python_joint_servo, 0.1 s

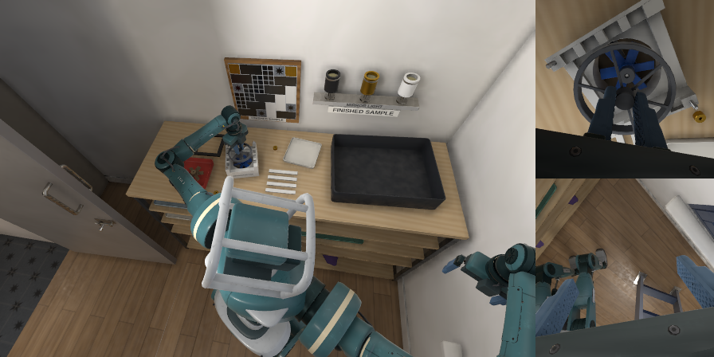R joints -2 116 17 99 118 -99 16, 362 -441 283, 0 0 -100, 0 -100 0, 110. L joints 44 85 -33 101 -91 102 -71, 377 485 128, -1 -1 -100, 100 8 -1, 20. Torso joints 379. Base. Camera -67 -175 1055, 37 41 -84, 66 -75 -7
right.servo_j([-0.035, 2.017, 0.305, 1.733, 2.060, -1.736, 0.283])
right.gripper.move(0.110)
left.servo_j([0.769, 1.485, -0.584, 1.761, -1.590, 1.772, -1.243])
left.gripper.move(0.020)
torso.move(0.379)
base.move(0.000, 0.000, 0.000)

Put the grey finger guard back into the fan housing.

left.servo_j([0.744, 1.484, -0.601, 1.756, -1.610, 1.728, -1.244])
left.gripper.move(0.000)
